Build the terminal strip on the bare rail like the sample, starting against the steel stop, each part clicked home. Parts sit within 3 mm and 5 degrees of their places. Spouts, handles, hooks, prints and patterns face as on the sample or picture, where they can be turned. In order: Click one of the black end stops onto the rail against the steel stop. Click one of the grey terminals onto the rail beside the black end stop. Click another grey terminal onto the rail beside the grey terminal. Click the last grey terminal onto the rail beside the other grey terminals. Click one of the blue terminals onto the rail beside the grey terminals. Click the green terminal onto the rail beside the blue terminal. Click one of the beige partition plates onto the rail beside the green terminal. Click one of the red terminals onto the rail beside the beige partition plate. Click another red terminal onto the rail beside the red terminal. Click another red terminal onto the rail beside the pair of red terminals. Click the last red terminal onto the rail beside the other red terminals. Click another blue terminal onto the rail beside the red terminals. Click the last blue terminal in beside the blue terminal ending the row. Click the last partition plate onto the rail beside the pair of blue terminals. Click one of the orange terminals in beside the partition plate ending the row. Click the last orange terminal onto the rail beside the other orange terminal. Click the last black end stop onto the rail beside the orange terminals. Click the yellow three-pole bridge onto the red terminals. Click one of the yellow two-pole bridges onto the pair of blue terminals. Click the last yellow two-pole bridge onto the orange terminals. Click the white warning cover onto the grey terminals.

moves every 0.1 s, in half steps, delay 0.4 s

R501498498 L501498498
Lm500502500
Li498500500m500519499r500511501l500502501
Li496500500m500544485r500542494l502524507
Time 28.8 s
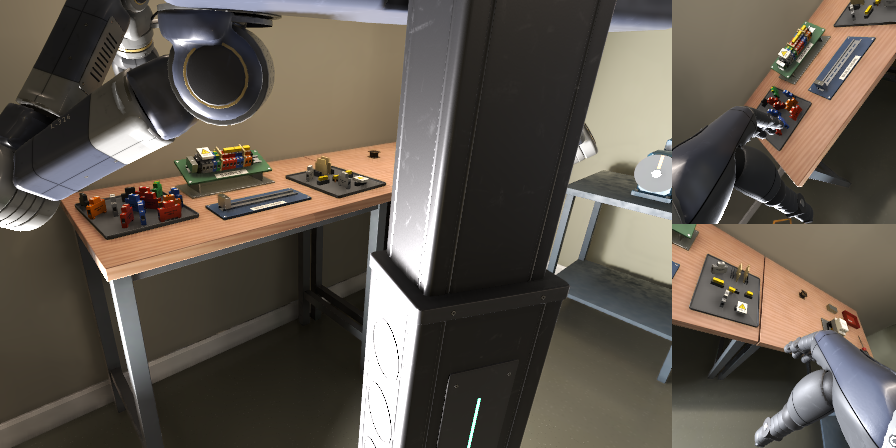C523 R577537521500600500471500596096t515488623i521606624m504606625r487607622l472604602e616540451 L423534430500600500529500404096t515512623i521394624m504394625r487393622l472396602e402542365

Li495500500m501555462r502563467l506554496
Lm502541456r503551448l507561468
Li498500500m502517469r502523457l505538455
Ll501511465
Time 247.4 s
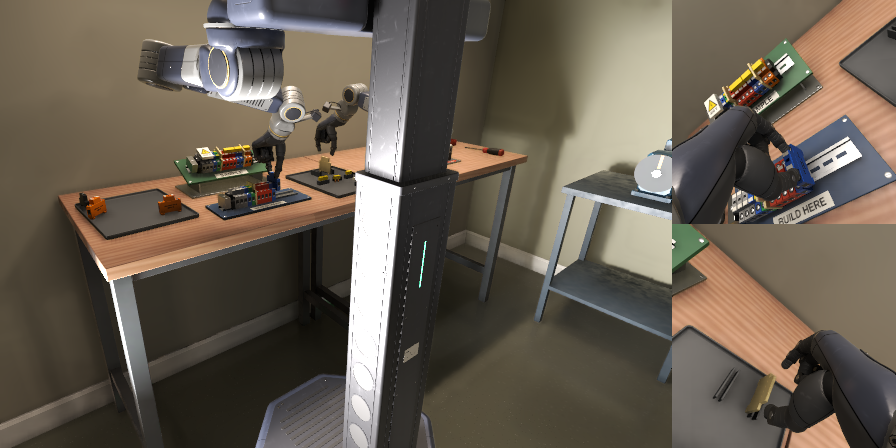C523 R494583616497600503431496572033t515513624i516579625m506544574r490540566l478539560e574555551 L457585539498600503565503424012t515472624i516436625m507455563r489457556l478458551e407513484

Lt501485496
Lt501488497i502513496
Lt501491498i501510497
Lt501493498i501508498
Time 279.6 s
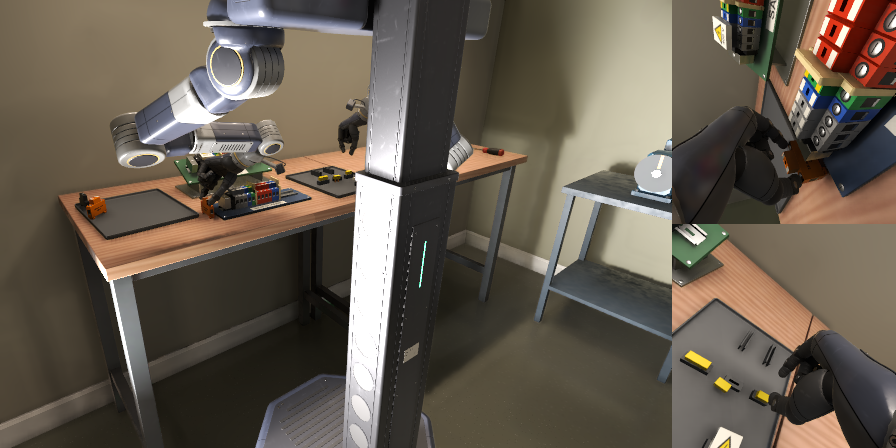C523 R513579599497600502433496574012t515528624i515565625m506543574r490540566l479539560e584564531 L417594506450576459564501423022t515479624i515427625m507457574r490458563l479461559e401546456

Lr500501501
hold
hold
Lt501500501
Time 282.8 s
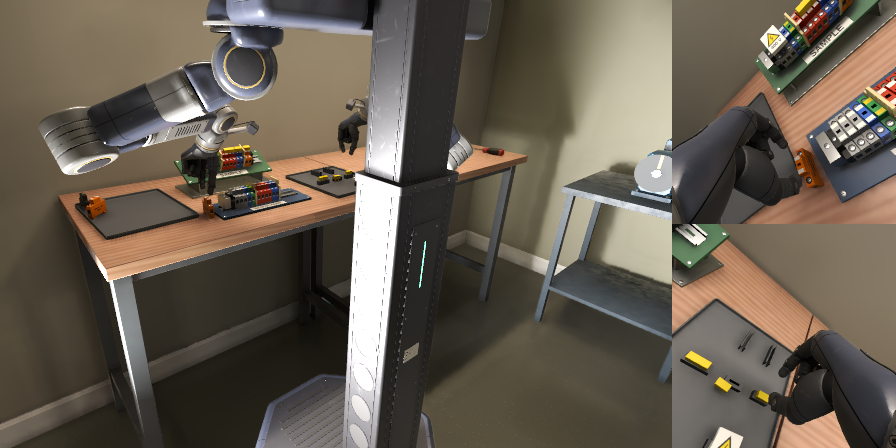C523 R513579599497600502433496574012t515528624i515565625m506543574r490540566l479539560e584563531 L417586505495600500561503421023t515480624i515427625m507457574r490460566l478461560e395539418

hold
hold
L501506498499504502500
L501516498499508502500
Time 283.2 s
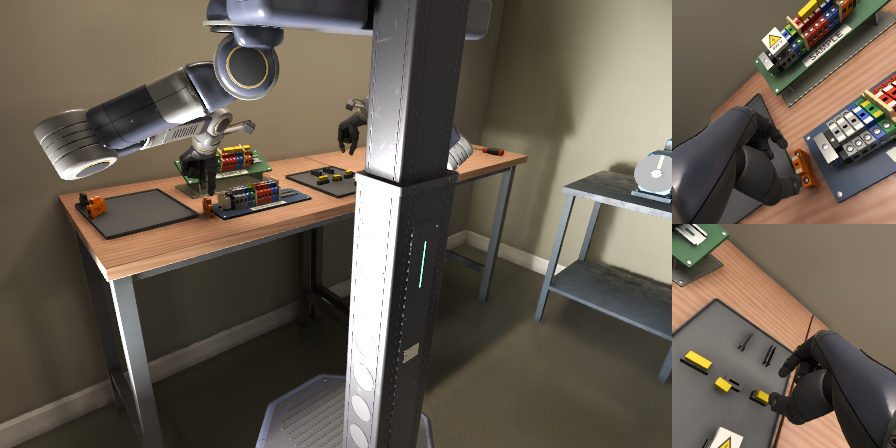C523 R513579599497600502433496574012t515528624i515565625m506543574r490540566l479539560e584563531 L418586505498600503561504421023t515480624i515427625m507457574r490460566l478461560e397540413

L501524498500508500500
L503526500500506500500t500497500i500504500
L501522498t500496500
L501514498i500504500
Lt500497500i500504500
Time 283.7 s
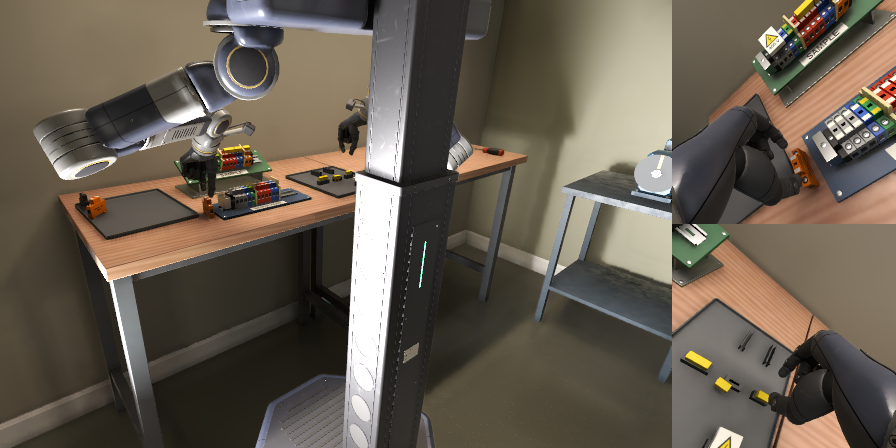C523 R513579599497600502433496574012t515528624i515565625m506543574r490540566l479539560e584563531 L418588505498600503558503419023t515480624i515427625m507457574r490460566l478461560e397539412

Lt500497500i500504500
Li500504500
Lt499497500
Lt500497500i500504499
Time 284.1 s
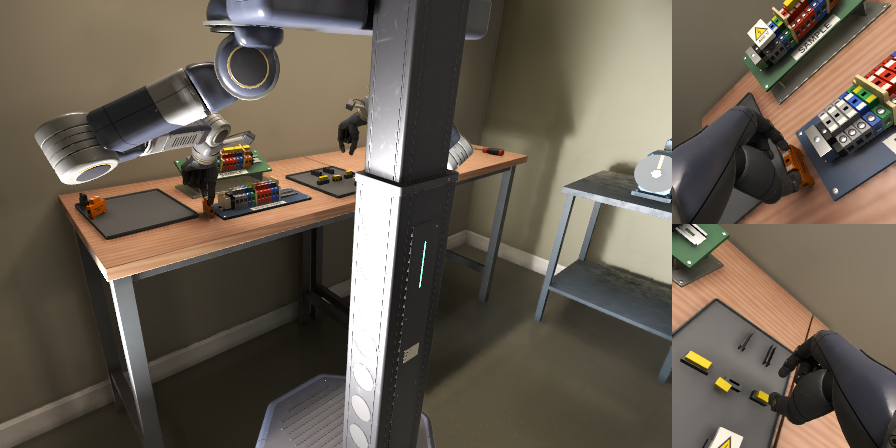C523 R513579599497600502433496574012t515528624i515565625m506543574r490540566l479539560e584563531 L418593505498600503556503417018t515476624i515431625m507457574r490460566l478461560e398541411

L501488498t500489498i501512497m500500498r500500498l500500498
L501472498t502482495i503519494m500500497r500500497l501500497
L501446498t502480494i503519493m500500497
L501424498i503518494m500500497r500500497l501499497e479464514
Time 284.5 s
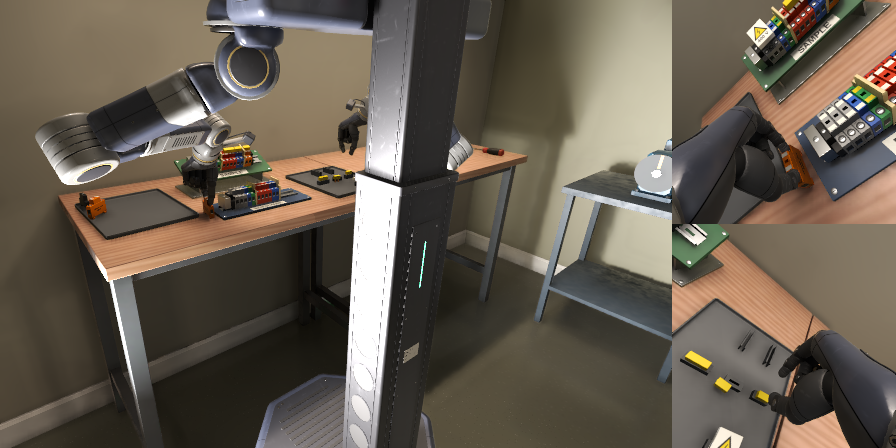C523 R513579599497600502433496574012t515528624i515565625m506543574r490540566l479539560e584563531 L418593505498600503556503417013t515473624i515434626m507457574r490460566l478461560e398541411

L506408502t501483495i502516495m500500497r500500497e474456525
L513404510t501485496i502514496m500500497l500500498e471458541
L535420527500498500500t501487496i501513496m500500497r500499497l500500498e471470581
L556444545500496500500t501489497i501511497m500500497l500500498e477480620
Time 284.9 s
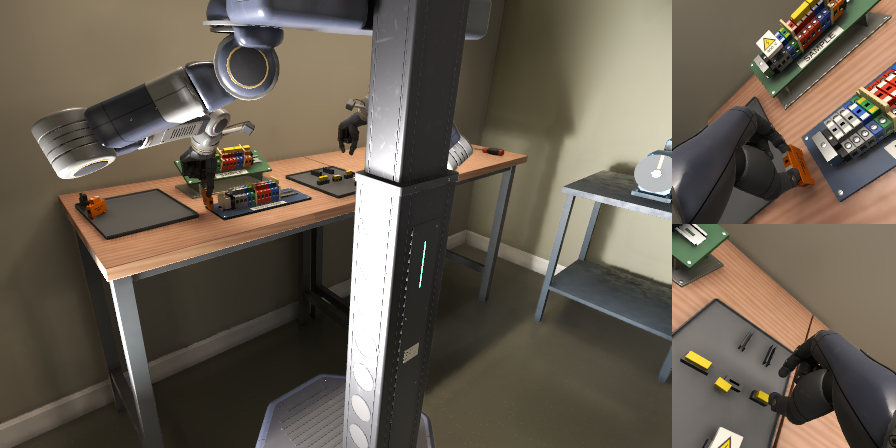C523 R513579599497600502433496574012t515528624i515565625m506543574r490540566l479539560e584563531 L418585505498600503556503417010t515472624i516437625m507457571r490460563l479461557e397539412

L573470560500496500500t501491498i501509498m500500497r500499497l500499498e493488645
L581488569500494500500t501493498i501507498m500500497l500499498e511494654
L585496570500492500500t501494499i501507498m500499498r500499498e528500652
L585498567500492500500t501495499i501505499r500499500e544500641
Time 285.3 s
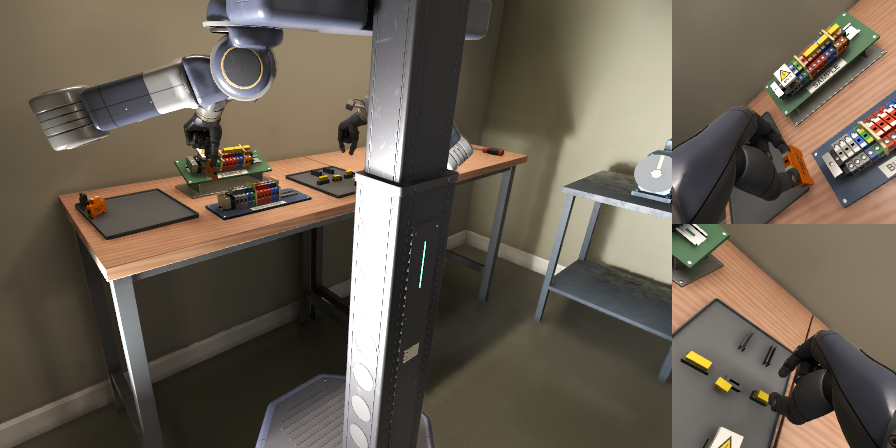C523 R513579598497600502433496574012t515528624i515565625m506543574r490540566l479539560e584564531 L421568508498600503556504418011t515472624i515436625m507457568r490460560l479460555e391530422

L585502567502494501500i501506499m500499501r500499501l501500501e555498627
L583506566502496501500t501492498i501507498e560496610
L574524558500496500500t500493498i501507498l501500500
L559544547t500494499i501505499
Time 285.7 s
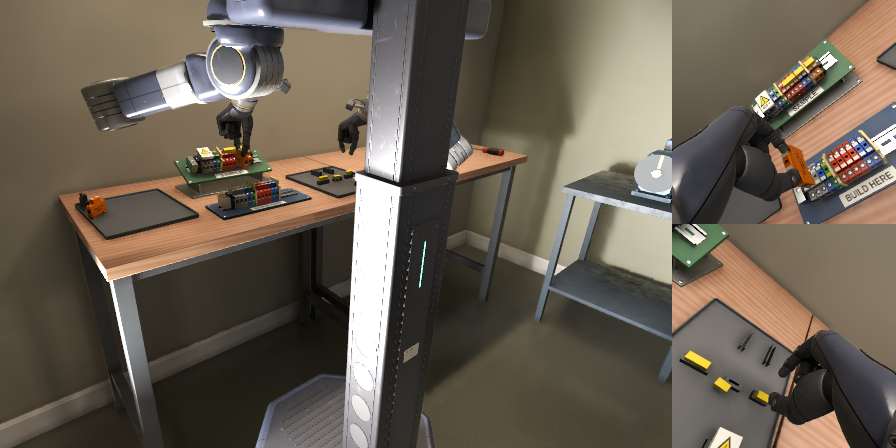C523 R513579599497600502433496574012t515528624i515565625m506543574r490540566l479539560e584563531 L440564525498600502561503421012t515473624i515436625m507456564r490458557l478459552e393529454

L537564528t500493499i501507499
L516576509t500490498i501510497e513532500
L504572498t501491498i501510497m500500499r500500499l500500499e503528490
L498560496t501494499i501507498e502524487
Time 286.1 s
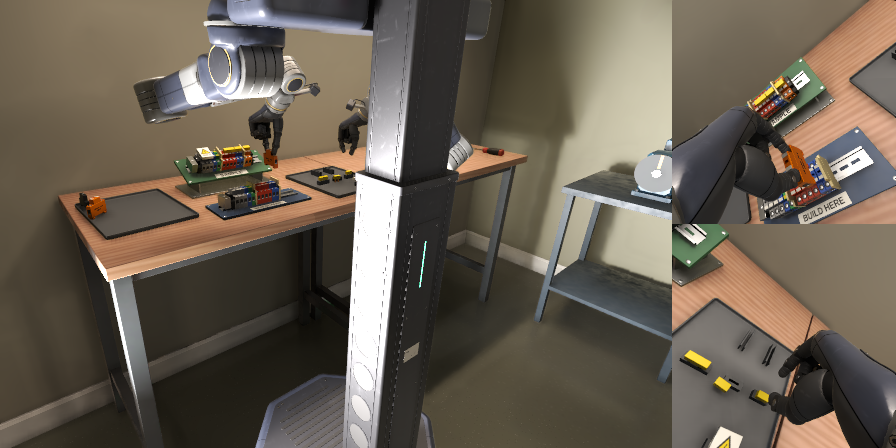C523 R513579599497600502433496574012t515528624i515565625m506543574r490540566l479539560e584564531 L457568539497600502564503423012t515473624i515436625m507455565r490458558l479459553e406529479

L498542496t501495499i501505499l500500501e503518490
L500524497t500496499i500503499m499500502r500500501e502512494
L501510498t500497499m499501503r500501503l500501502e501506498
Li500502499m500501504r500501503l501501502
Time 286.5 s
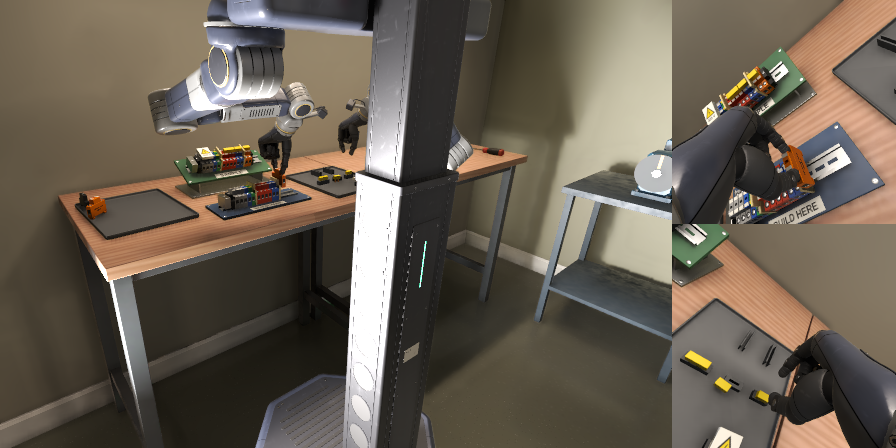C523 R513579599497600502433496574012t515528624i515565625m506543574r490540566l479539560e584564532 L461583541497600502564503423012t515473624i515436625m507455565r490458557l479459552e411535481

Li501504499m500501503r500501503l501501503
Lt500492498i501508498m500500502r500500501l500500501
Lt501488497i502513497m500499499r500500499l500499499
Lt501483495i502517495m500499498r500499497
